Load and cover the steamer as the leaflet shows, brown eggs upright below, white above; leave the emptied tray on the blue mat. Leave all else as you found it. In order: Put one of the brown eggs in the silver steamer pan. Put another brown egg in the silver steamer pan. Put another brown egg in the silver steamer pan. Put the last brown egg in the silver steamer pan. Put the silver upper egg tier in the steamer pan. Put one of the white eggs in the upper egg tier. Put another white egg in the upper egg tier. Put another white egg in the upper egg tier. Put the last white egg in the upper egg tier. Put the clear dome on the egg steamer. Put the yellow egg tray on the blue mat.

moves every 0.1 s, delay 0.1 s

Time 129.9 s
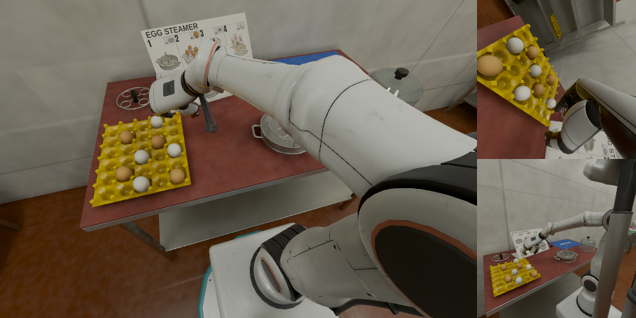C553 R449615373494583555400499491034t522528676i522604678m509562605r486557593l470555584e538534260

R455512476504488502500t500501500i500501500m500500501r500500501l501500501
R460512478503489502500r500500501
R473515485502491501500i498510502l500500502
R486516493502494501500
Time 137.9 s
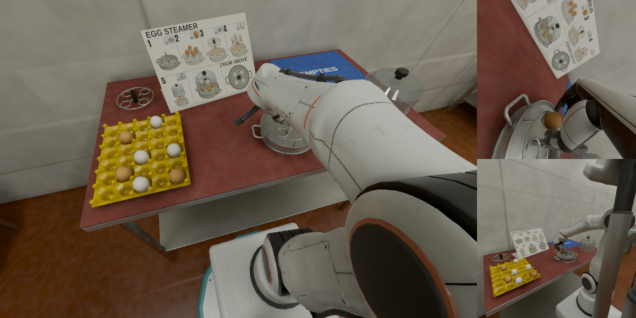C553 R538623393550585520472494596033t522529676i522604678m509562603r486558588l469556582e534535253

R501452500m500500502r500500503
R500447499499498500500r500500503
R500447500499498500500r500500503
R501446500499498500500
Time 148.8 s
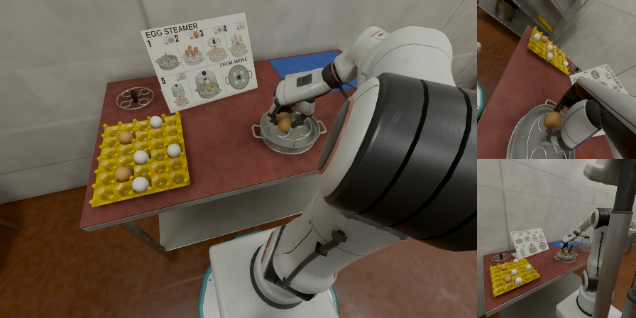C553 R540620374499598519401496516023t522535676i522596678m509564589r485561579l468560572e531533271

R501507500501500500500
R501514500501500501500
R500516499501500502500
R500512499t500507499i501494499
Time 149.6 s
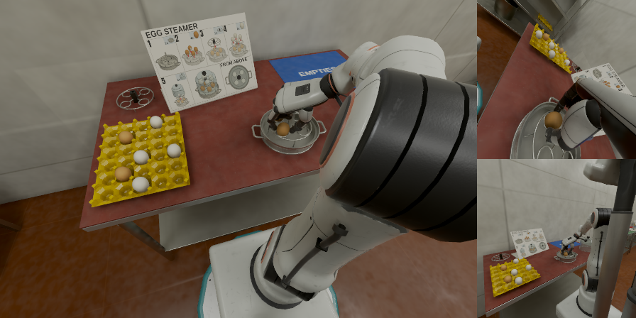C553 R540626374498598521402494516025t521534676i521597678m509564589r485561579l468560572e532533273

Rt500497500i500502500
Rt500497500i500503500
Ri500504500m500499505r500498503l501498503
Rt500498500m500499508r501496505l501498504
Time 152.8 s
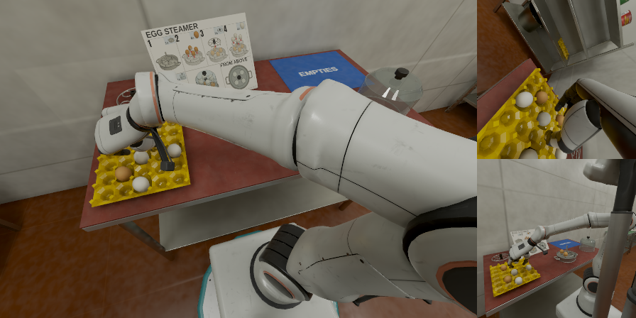C553 R425617339489587548402499479033t521529676i521605678m509562605r486557594l470556585e544534262

R460507477503495502500
R475511483503496502500
R489514489502497501500
R498509495
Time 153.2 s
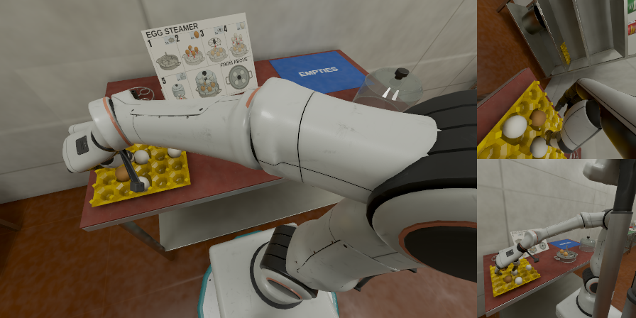C553 R413622332487585551403500474033t521529676i521605678m509562605r486557594l470556585e539533267

hold
R501500499500499501500
hold
hold
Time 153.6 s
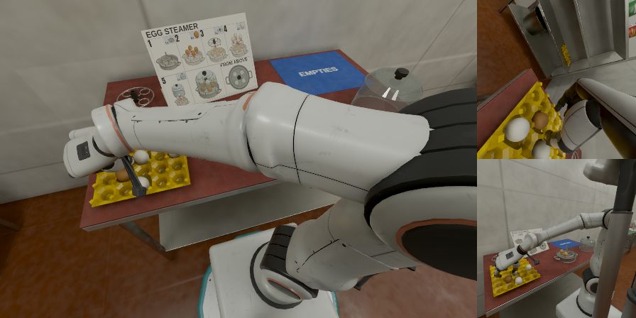C553 R413623332486585551404500473033t521529676i521605678m509562605r486557594l470556585e539533267

hold
hold
R501499500
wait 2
R502507501
R502515501
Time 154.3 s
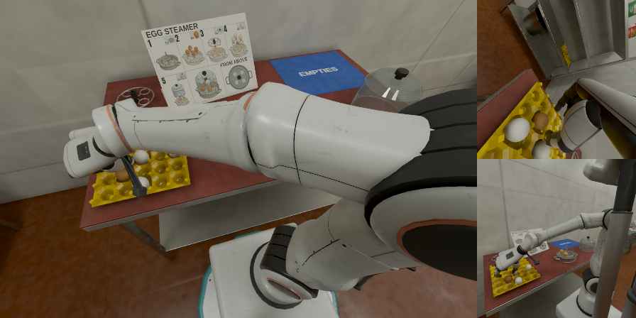C553 R413624332485585551404500473033t521529676i521605678m509562605r486557594l470556585e539533267

R501518501
R501517501t500502500i500498500
R501515500t500507500i500492500
R501513500t500500501i500499500
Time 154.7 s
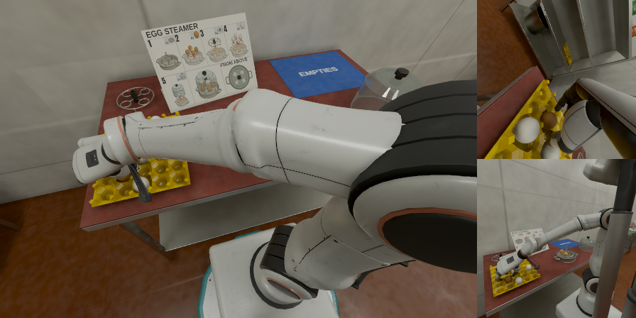C553 R413632332486585551404500473029t521532676i522603678m509562605r486557594l470556585e536533268

R501508500t500504500i500496499m500500498r500500498l500500498
Rt500501500i500498500m500500501r500500499l500499500
Rt500505500i499496500m500500501l500500501
Rm500500501r500500501l500500501
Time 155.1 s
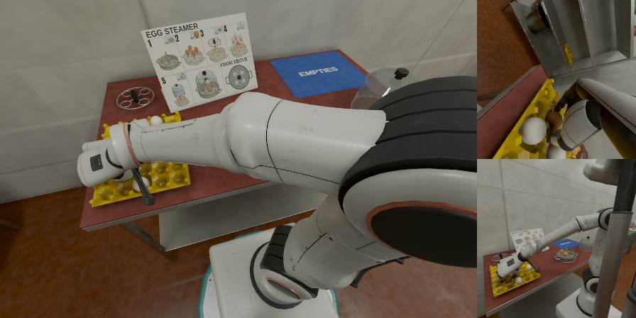C553 R413634332485585551404500473025t521534677i522599678m509562605r486557593l470555585e535533269

Rt500499500i500496500
Ri500495500
Rt500503500i500499500
Rt501509499i501497499m500500498r500501498l501500498
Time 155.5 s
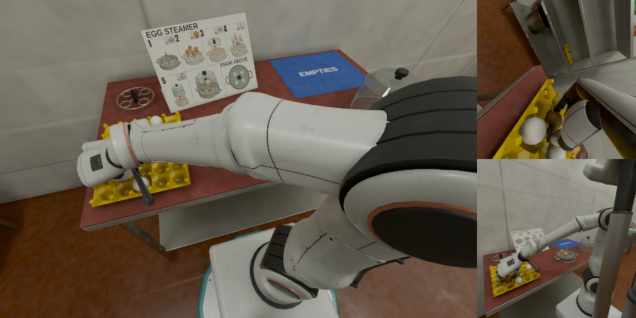C553 R413634332485585551404500473025t521533677i521597678m509562605r486557594l470555585e535533269

Rt501512498i501493498m500499495r500500496l501501496
Rt501511498i501491498r500500496
R500497500t501511498i501491498m500500495r500500496l501501496
R500488500m500500495r500500496l501501496
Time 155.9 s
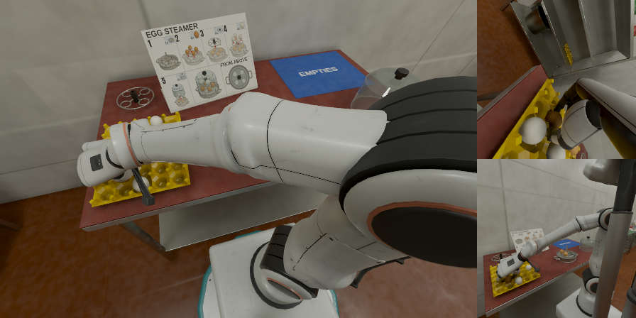C553 R413634332485585551404500473021t521536677i522597678m509561600r486557589l470556581e535533269

R499476501500501500500r500500496
R495463504499505501500m500500496r500501496l500501497
R493456508499509501500m500500496r500501496l500500497
R502456516499513501500m500500496r499501496l500501497
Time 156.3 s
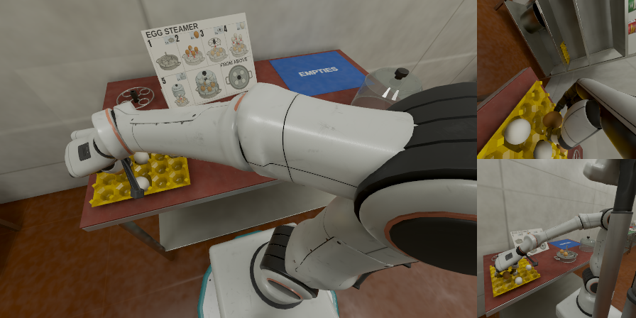C553 R411620334488585551402499480021t521537677i522597678m509561594r486558584l470558576e538533268

R516463524498516501500m500501496r499501496l500501497
R530475531498517501500
R538486533499517501500m500502498r500502498l500501498
R542490534499518501500
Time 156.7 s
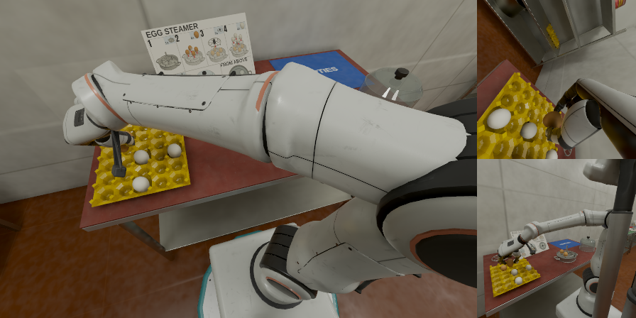C553 R422608346499587549400496504022t521537677i522597678m509563590r486559580l469559573e543534264

R542491534499518501500
R542491534499517501500m500501499r499502499
R543491535499517500500
R544491533499517500500
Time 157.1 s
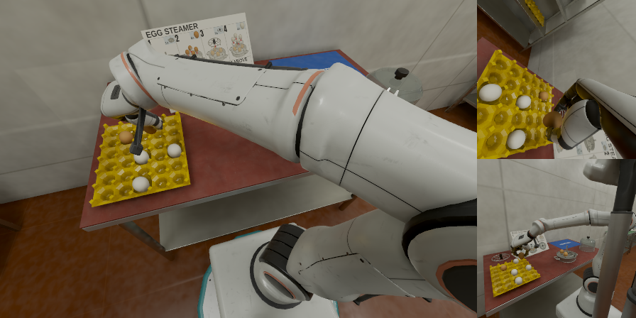C553 R441604361509589545405494530023t521537677i522597678m509564589r485561579l469559572e545535259

R545491532499518500500
R546491530499518500500
R546491528499518500500
R549491526500518500500
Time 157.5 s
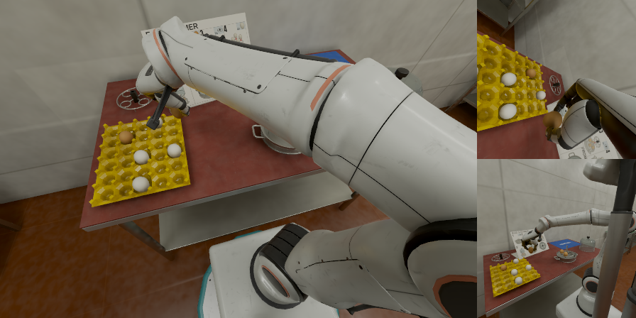C553 R461601373518590539416493555023t521537677i522597678m509564589r485561579l469559572e544535255

R549491523499518499500
R552491521499518499500
R552491518499518500500
R552491515499517500500
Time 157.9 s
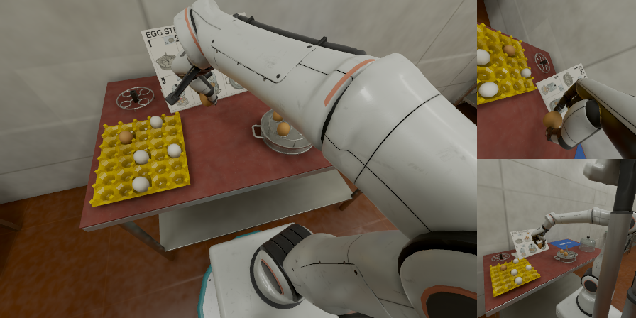C553 R483597382526592531434493575023t521537677i522597678m509564589r485561579l469559572e542536251

R552491512499517499500
R553492510498517499500
R555491508498517500500
R554491505499516500500
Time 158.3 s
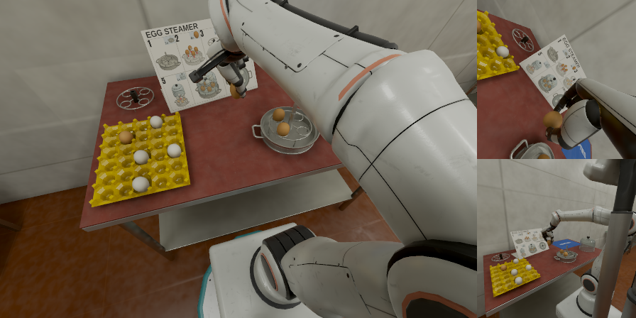C553 R506593386530593521455495589023t521537677i522597678m509564589r485561579l469559572e539536248

R555492503499516499500
R553493502498516499500t502510498i500491498
R555492503498517500500
R555492503498516500500
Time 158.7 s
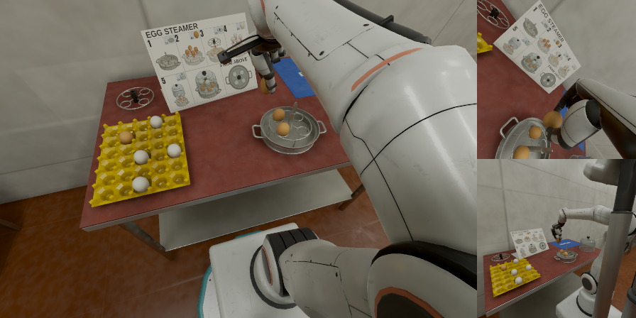C553 R529589387532594511479496598023t522537677i521597678m509564589r485561579l469559572e534536247

R555494502498516499500
R554499500498516499500
R550506498498516500500
R540519494498513500500
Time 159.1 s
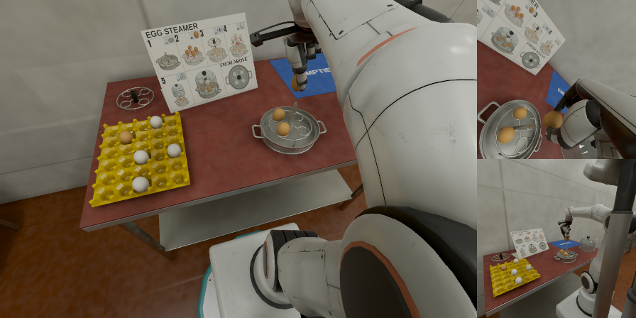C553 R552589386531595500503499600023t522537677i521597678m509564589r485561579l469559572e530535251

R526531491499509499500
R513540488499506498500
R503543487499504498500
R498543487499502499500
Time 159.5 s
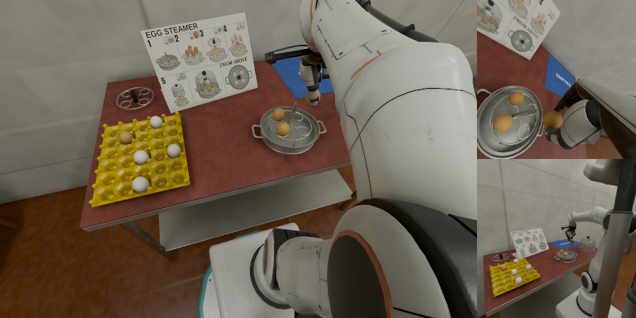C553 R560604381531595495514501599023t522537677i521597678m509564589r485561579l469559572e529536249

R497541488500502500500
R498533490
R498523493500501500500
R499511496
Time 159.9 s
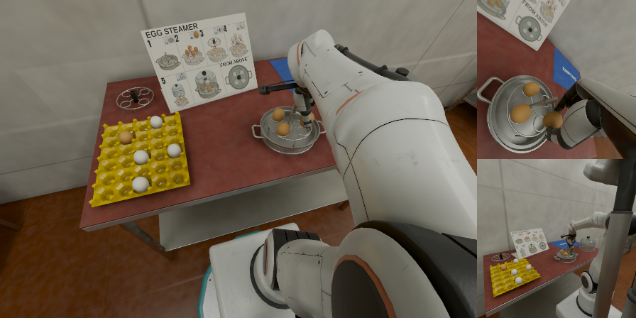C553 R559619377531595494516501599023t522537677i521597678m509564589r485561579l469559572e529536247

Rt500510497i502491498
hold
hold
R499504499501500496500
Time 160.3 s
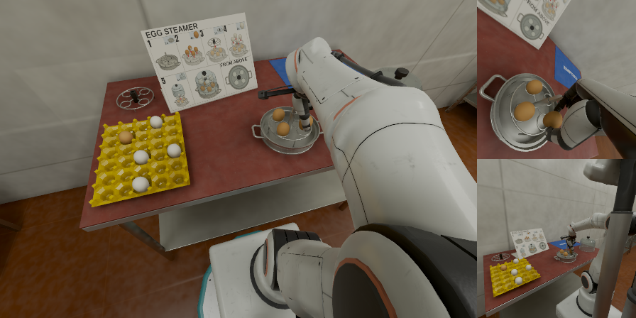C553 R559620377531595494517501599023t522537676i522597678m509564589r485561579l469559572e529536247

R499508498503500493500
R498510498504500492500
R498511499504500493500
R499512499502500495500
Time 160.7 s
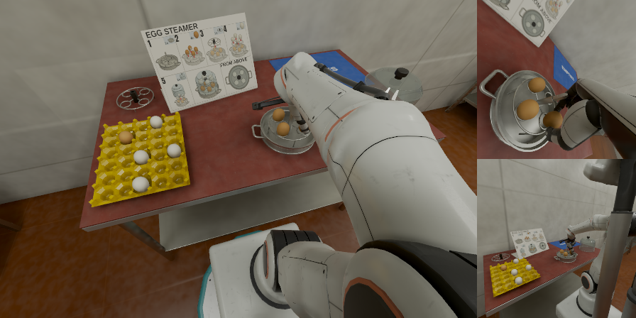C553 R559624377541591499517494598023t522537676i522597678m509564589r485561579l469559572e531537245

R500512499t500507499i500493499
R500509499t500502500i500497500
R500506498t500499500i501500500
R500504498500499500500t501499500i501501500
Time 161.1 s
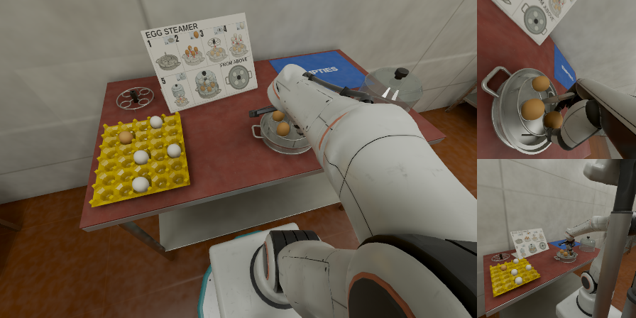C553 R559626377543590499517493598025t521535676i521598678m509564589r485561579l469559572e531536246

Rt500499500i500502500
Rt501498500i500502500
Rt501496500i500503500
Rt501495500
Rt501495500
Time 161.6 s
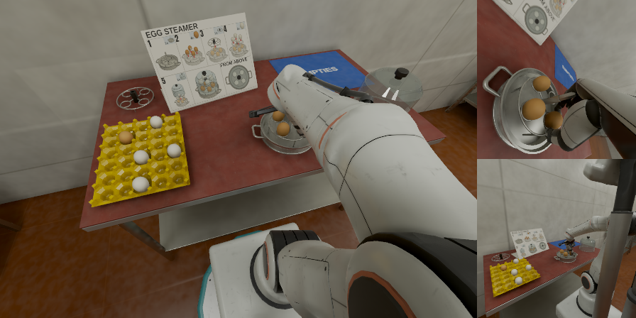C553 R558627377543590499517494598029t521533676i522603678m509564589r485561579l469559572e531536246

R501499499i500501500m500499503r500499502l500499502
R501489500i500502500m500499508r501499502l499499502
R501476501501498500500m500499508r501497508l500497507
R502462506501496499500t500499501m500500509r501498506l500499504
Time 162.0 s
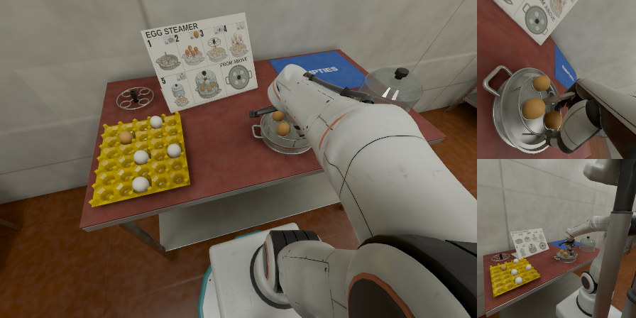C553 R559624377543590499516493598033t522530676i522605678m509563594r486560581l468558574e531537244

R501453511501494499500i500499500m500499508r499499504l502498507
R492453514501490499500m500499507r500498505l502499506
R479459513501487498500l502498504
R463474511502485497500r500499504l500500503
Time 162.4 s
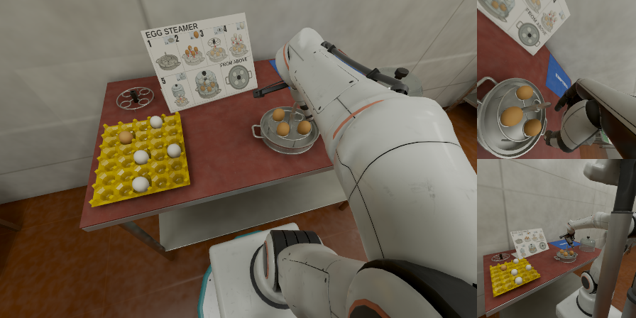C553 R556605382544589506504491600034t522528677i522605678m509562604r486557590l470556583e531538242

R451492508502484498500r500500502l500500501
R446504505502483498500r499501502l500500501
R445507504502483499500r500501502
R445508504502483499500
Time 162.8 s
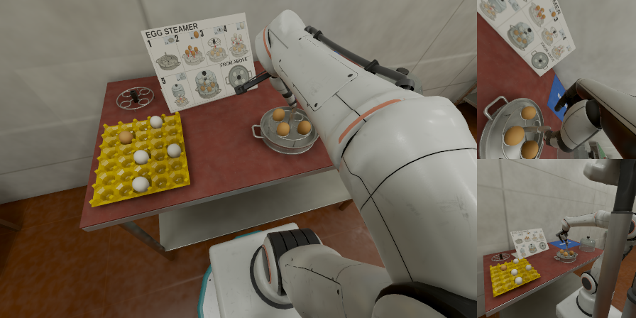C553 R536601386546587520479489597033t522529677i522605678m509562605r486557593l470555584e537538241

R444509504502483499500
R445509504502483499500
R445508504502483499500
R445508503501483499500
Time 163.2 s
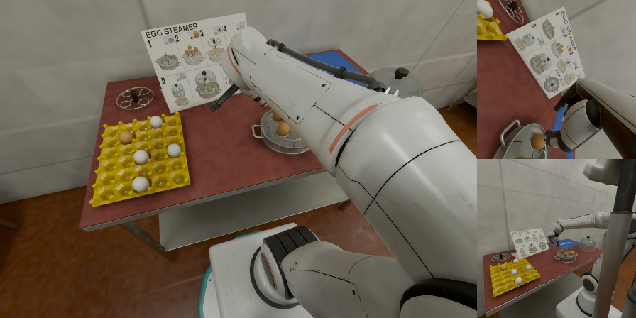C553 R512604389543584533455488589033t522529677i522605678m509562605r486557594l470555585e542537246

R444509501501482499500
R446509499502482500500
R445509498502482500500
R446509496502482499500
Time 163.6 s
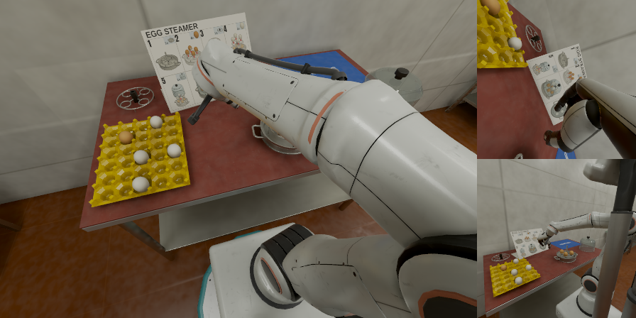C553 R488607390536582545434488574033t522529677i522605678m509562605r486557594l470555585e542535253

R445509494502481499500
R448509492502481499500
R447509490502481499500
R447509489502481499500
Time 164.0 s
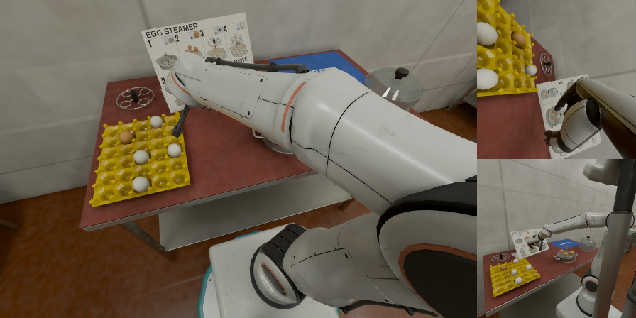C553 R463610388525579556416489553033t522529677i522605678m509562605r486557594l470555585e540534261

R448509487501481499500
R449510485501481499500
R449509484502481499500
R453509485502482499500
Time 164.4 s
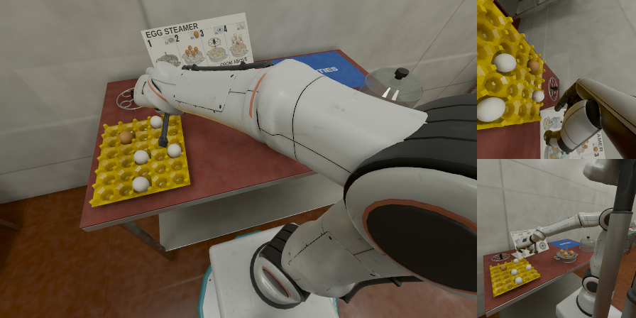C553 R440613383512576564404492528033t522529677i522605678m509562605r486557594l470555585e534533268

R456508485502483499500
R460508486501484499500
R462508486501485499500
R464506487501486499500
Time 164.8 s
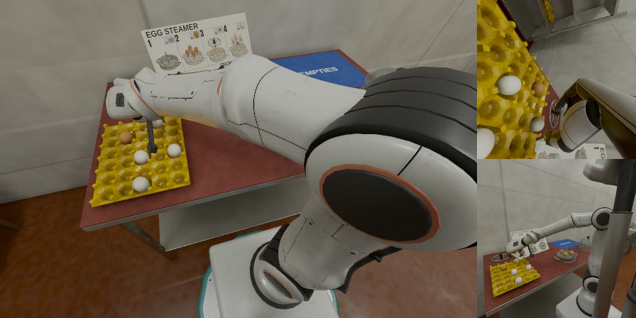C553 R421616377499574567400495503033t522529677i522605678m509562605r486557594l470555585e528533274

R467506487501487499500
R469507487501487499500
R471508488501487499500
R482510491500489500500
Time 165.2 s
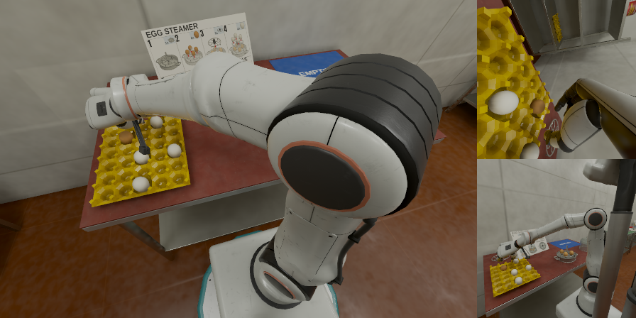C553 R406620373488573568401499483033t522529677i522605678m509562605r486557594l470555585e521534279

R495511494500492500500
R501507497500495500500
hold
hold
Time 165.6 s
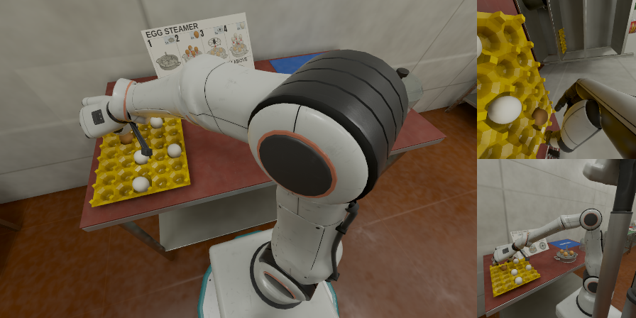C553 R402623370481572567404500473033t522529677i522605678m509562605r486557594l470555585e519534280

hold
R500507499
R500514499499500500500
R500518499499500499500
